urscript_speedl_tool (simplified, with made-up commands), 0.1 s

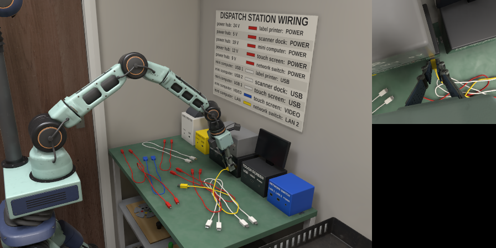R 191 670 1289, 32 93 17, 45 1 -89, 15. Base. Camera 730, 0 35 94, 100 -1 0

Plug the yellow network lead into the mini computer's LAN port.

speedl(in_tool([0.006, 0.000, 0.004, 0.00, 0.00, 0.00]), a=5)
rq_move(255)
set_base([0.000, 0.000, 0.00])
